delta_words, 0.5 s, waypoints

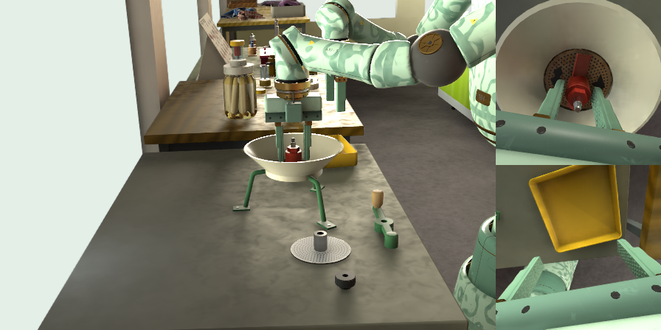R 200 343 1456, 0 100 0, -8 0 100, 110. L 75 377 1155, -1 100 0, 100 1 -1, 41. Base. Camera 494, -2 32 95, 100 5 0

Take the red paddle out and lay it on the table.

R right 0 L up 16 close 40 B500500500
